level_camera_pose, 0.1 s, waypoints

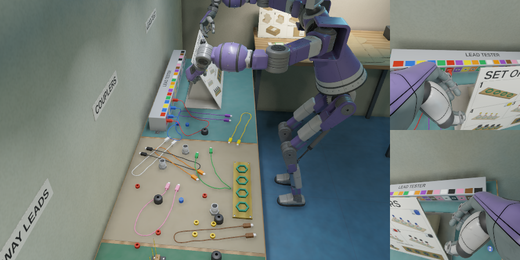R 83 748 1943, 27 62 -74, -86 49 10, 30, tips 14 24 125, 23 69 126, 6 69 126, -10 40 66. L 20 756 1418, 40 68 62, 88 -47 -6, 30, tips 15 -25 124, 24 -69 125, 6 -69 125, -10 -40 66. Base. Camera 966, 0 60 80, 100 1 0
R521687736527562426414549510030t500500500i500500500m500500500r500500500 L505689604540568562588453494030t500500500i500500500m500500500r500500500 B500500500

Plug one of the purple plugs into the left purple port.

R516693727527562426413549510029r500500499 L504695608542563566587451491029m500501500r500500499
